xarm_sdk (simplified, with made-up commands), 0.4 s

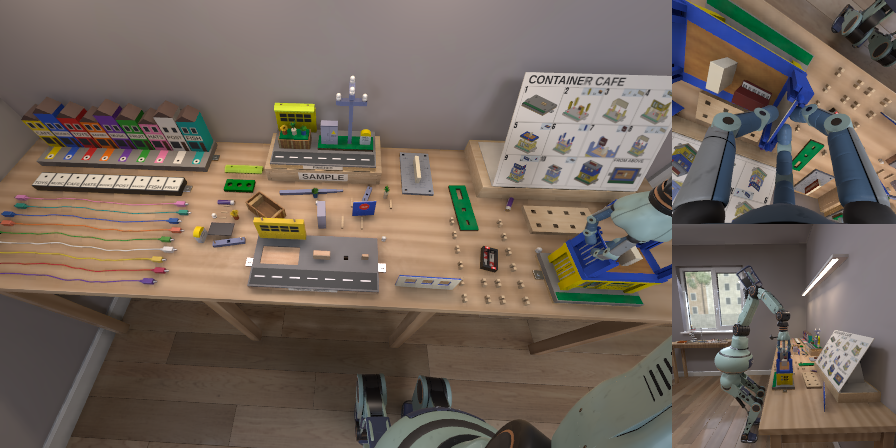R 351 -322 922, 1 -3 -100, 3 100 -3, 15, tips 0 -16 146, 13 8 146, -13 8 146. Base. Camera 45 213 1448, 54 2 -84, 4 -100 0
arm.set_servo_cartesian([351.5, -322.4, 921.8, -178.2, 0.8, 178.5])
arm.set_gripper_position(88)
arm.move_thumb(0.0, -15.9, 146.2)
arm.move_index(12.8, 8.0, 146.2)
arm.move_middle(-12.8, 8.0, 146.0)
base.move(0.0, 0.0, 0.0)

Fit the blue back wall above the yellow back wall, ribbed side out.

arm.set_servo_cartesian([351.6, -322.6, 986.1, -178.2, 0.8, 178.5])
arm.set_gripper_position(140)
arm.move_thumb(0.0, -19.9, 146.2)
arm.move_index(17.5, 9.9, 146.1)
arm.move_middle(-17.0, 10.1, 147.0)
base.move(0.0, -0.2, 0.0)
